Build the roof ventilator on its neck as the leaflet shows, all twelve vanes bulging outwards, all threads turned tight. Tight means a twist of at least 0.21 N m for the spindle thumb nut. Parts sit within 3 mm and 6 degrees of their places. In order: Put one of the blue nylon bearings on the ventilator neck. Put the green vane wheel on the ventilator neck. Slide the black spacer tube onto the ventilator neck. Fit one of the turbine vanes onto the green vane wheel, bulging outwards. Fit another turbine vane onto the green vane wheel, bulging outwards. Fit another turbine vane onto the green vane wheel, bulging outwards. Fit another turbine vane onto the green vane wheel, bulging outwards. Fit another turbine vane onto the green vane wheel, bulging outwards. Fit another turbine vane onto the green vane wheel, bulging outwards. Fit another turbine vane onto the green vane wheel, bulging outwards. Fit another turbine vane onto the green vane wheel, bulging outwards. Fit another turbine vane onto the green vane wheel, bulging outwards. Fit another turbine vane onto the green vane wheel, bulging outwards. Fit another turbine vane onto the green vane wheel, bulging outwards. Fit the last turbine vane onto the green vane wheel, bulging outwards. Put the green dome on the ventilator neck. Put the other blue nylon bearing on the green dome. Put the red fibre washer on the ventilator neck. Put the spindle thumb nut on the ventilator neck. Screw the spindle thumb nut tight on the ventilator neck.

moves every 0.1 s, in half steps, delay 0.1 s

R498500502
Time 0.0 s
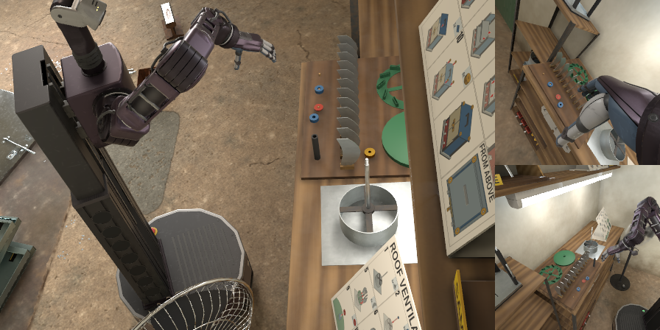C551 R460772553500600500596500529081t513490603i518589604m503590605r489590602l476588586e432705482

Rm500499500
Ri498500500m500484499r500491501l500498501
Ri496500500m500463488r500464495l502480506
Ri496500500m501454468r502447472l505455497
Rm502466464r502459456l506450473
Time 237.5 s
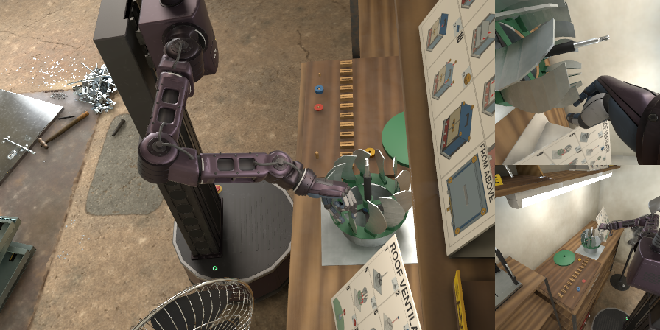C551 R509792434530578445595474515007t512525604i513553605m505537562r492534555l482533550e411740450

hold
hold
hold
R501498497
R505498492
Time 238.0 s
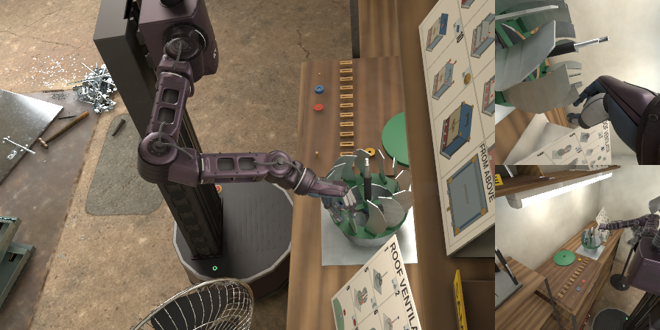C551 R509792434530578445595474515007t512525604i513553605m505537562r492534555l482533550e411740450

R512498482
R521498477
R534498478
R546498480
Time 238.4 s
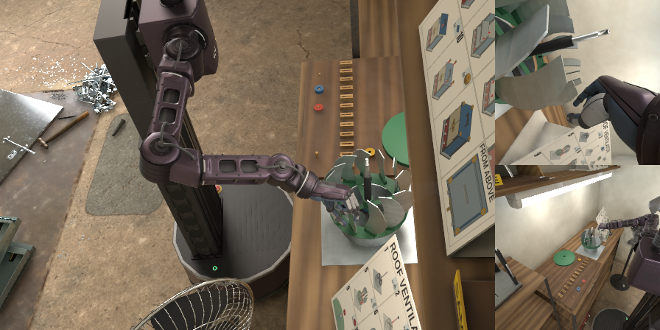C551 R511792431530578445595474515007t512525604i513554605m505537562r492534555l482533550e413740450

R554498485
R555498487
R551500498
R542500509
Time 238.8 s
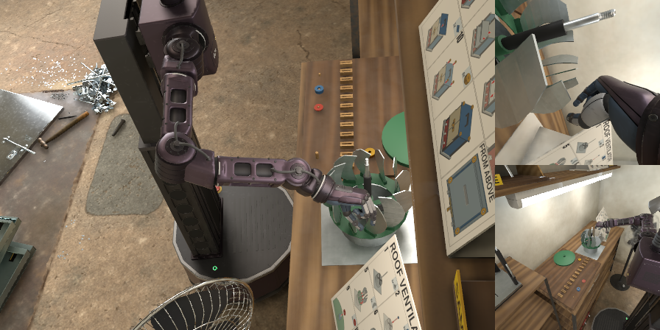C551 R521792427529578445596475515007t512525604i513553605m505537562r492534555l482533550e422741450

R532498522
R522498528
R508498527
R497500520
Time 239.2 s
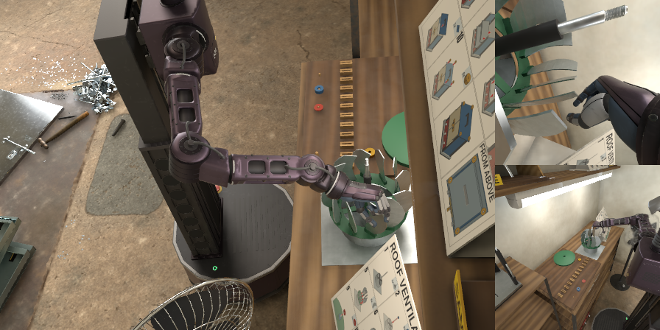C551 R527792430529578445596475515007t512525604i513553605m505537562r492534555l482533550e429742450

R491500514
R490500513
R490498513
R490498513
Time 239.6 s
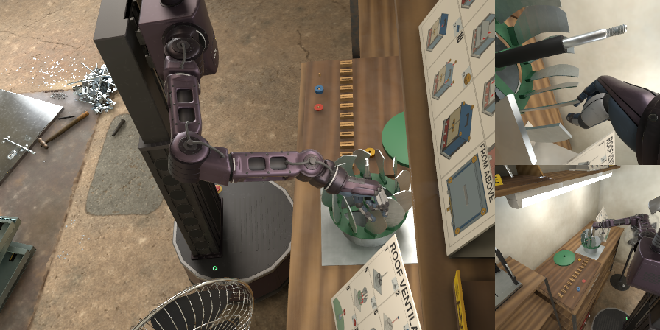C551 R527792433530578445595474515007t512525604i513553605m505537562r492534555l482533550e428742450

hold
hold
hold
hold
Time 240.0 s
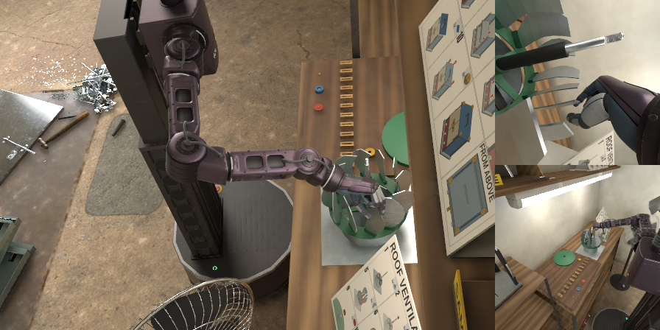C551 R525792434530578445595474515007t512525604i513554605m505537562r492534555l482533550e427742450

hold
R502496499
R506490498
R507472497
R508454499502500499500t500494500i499506500
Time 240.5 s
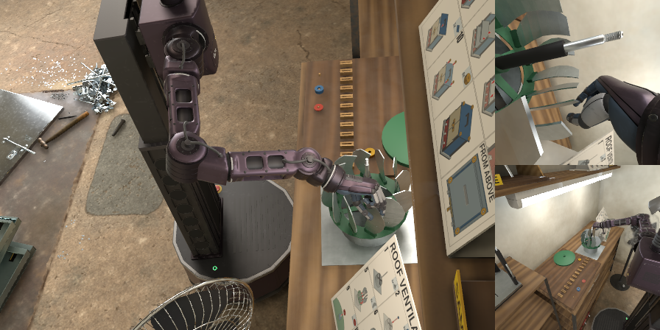C551 R526792434530578445596474515007t512525604i513553605m505537562r492534555l482533550e427742450

R517444511508504499500t500486500i499514500
R532446528516506498500i500513500
R553450554527508498500
R567454573536508499500
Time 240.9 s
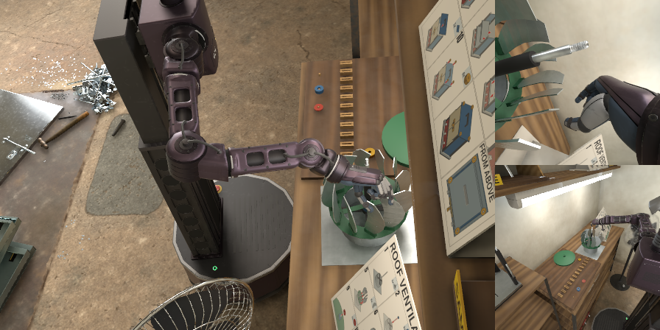C551 R529783435529581449596473512024t512514605i512565605m505537562r492534555l482533550e428741450

R575470589544508502500
R572490592545508504500
R558506583541506506500
R544512569534504506500
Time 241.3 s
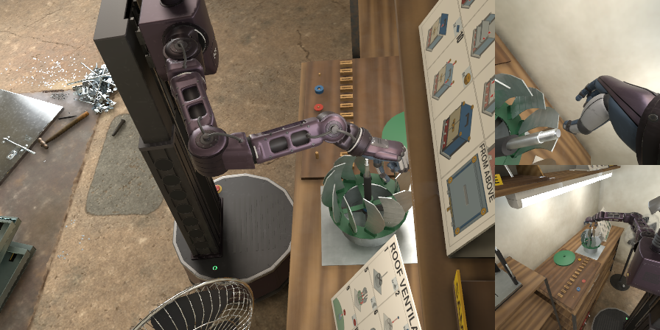C551 R542777451526592470596473499028t512511604i513568605m505537562r492534555l482533550e442742453

R536516559530504506500e546486514
R534520560527502504500e545488517
R537530574532504505500e549496522
R541546589539504506500e556516528
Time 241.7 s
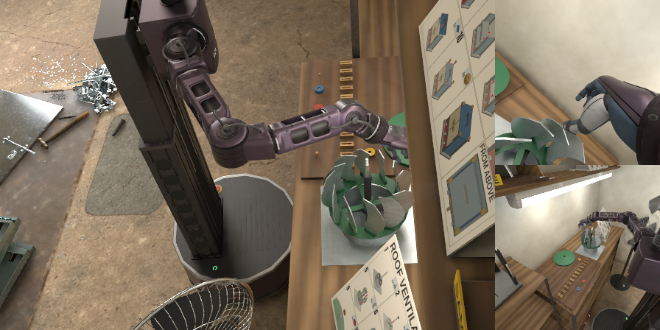C551 R550780464522597490597477491028t512511604i513568605m505537562r492534555l482533550e452740456

R543558601542506508500e562520534
R540566604542506508500
R535574607539508506500
R529576602536508505500
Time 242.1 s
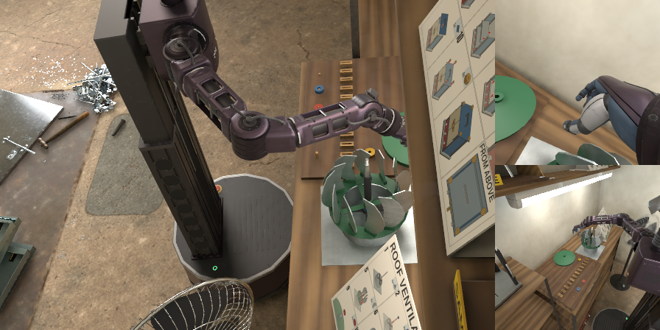C551 R558791483517597515598486483028t512511604i513568605m505537562r492534555l482533550e463744462

R525582604534508506500
R522580601533508507500
R520578595530506506500
R516570582525506503500e533544545
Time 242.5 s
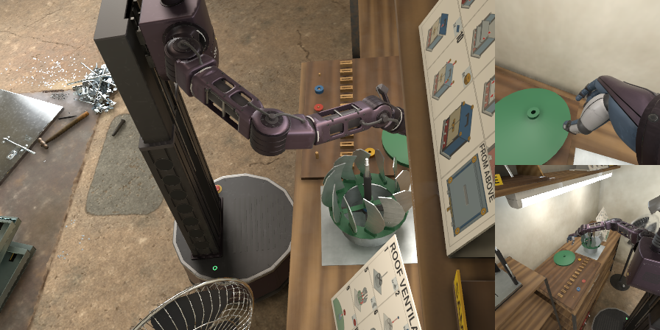C551 R564806503514592537597495476028t512511604i513568605m505537562r492534555l482533550e473753471

R511552556515504501500e524528534
R506534536508502499500
R502518516
R499508509
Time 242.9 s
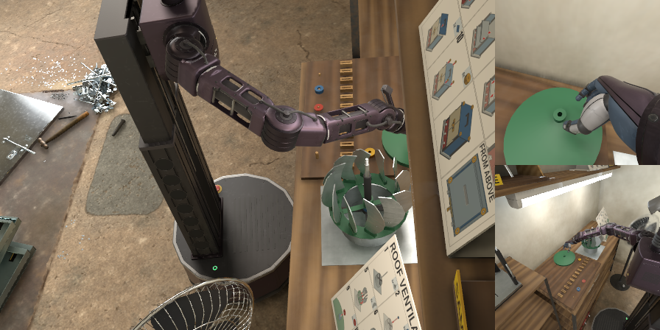C551 R567817515513587548596500473028t512511604i513568605m505537562r492534555l482533550e478759478

R500502504500500500500
hold
hold
hold
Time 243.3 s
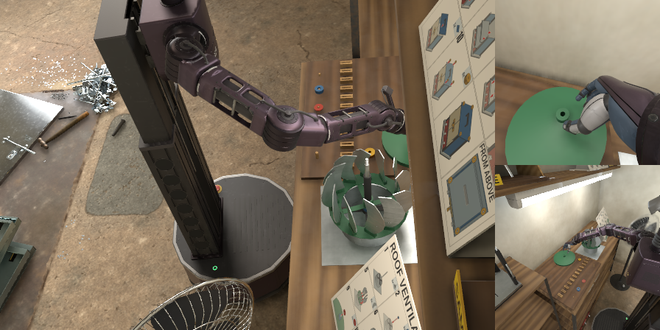C551 R567819516513587548596500473028t512511604i513568605m505537562r492534555l482533550e478760479

hold
hold
R496498501
hold
R494498502
R496498501
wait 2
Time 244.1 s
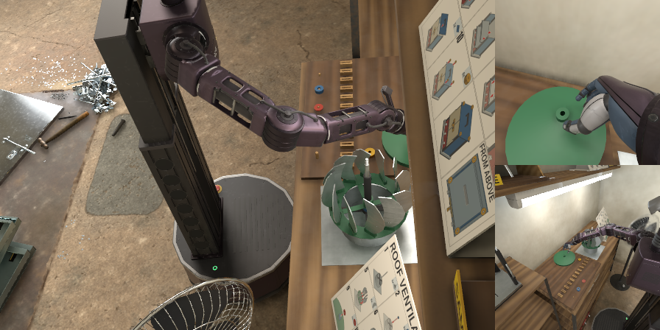C551 R567818516513587548596500473028t512511604i513568605m505537562r492534555l482533550e478760478

hold
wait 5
R498508507
R501520515
R504534522
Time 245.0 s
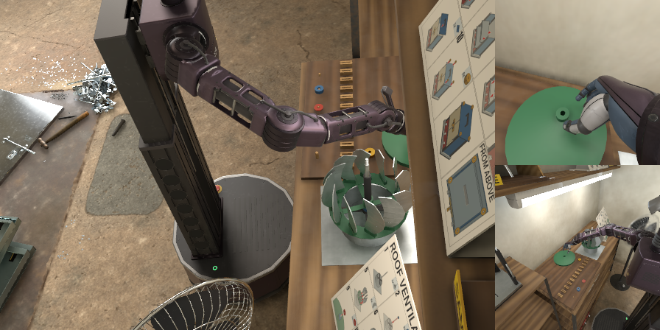C551 R567820516513587548596500473028t512511604i513568605m505537562r492534555l482533550e478760479

R507542523t500506500i500495500
R507538523
R505530518t500505500i500495500
Rt500504500i500495500
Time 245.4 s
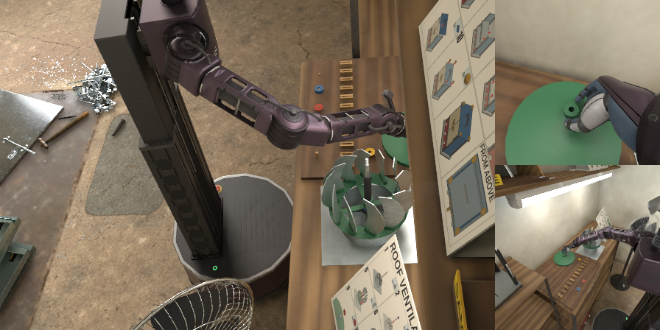C551 R568827520513587548596500473022t512516604i513564605m505537562r492534555l482533550e480764484

R500504504t500504500i500495500
Rt500504500i500495500
Rt500504500i500495500
Rt500505500i500495500
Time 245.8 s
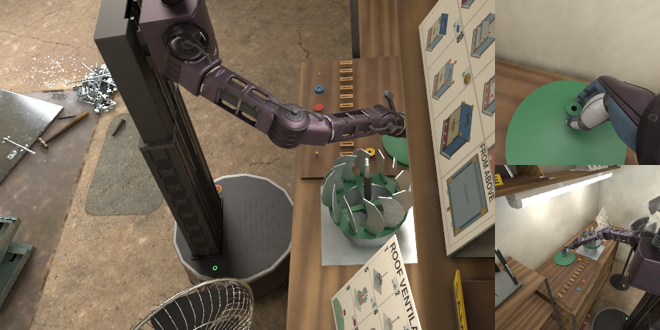C551 R569828521513587548596500473015t513520605i513558606m505537562r492534555l482533550e481766485

Rt500501500i500499500
Rt500506498i501493498
Rt501512497i502488497m500500497r500500498l500500498
Rt501516495i502485495
Rt500510497i501490497r500500497l501500498
Rt500506499i500494499m500500497l501501498
Rr500500498
